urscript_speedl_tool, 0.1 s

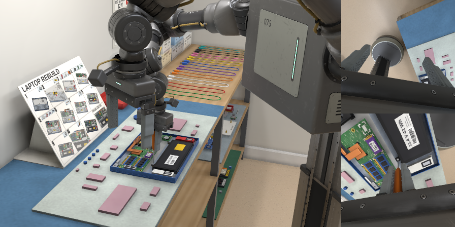R -25 675 1398, 0 100 0, 86 0 -52, 14. L -68 395 881, 0 100 0, -62 0 79, 110. Base. Camera 766, 2 37 93, 100 -4 0

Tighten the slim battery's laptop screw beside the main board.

speedl(in_tool([-0.004, -0.008, 0.004, -0.02, 0.01, -2.17]), a=5) # right
rq_move(255) # right
speedl(in_tool([0.000, 0.000, 0.000, 0.00, 0.00, 0.00]), a=5) # left
rq_move(0) # left
set_base([0.000, 0.000, 0.00])
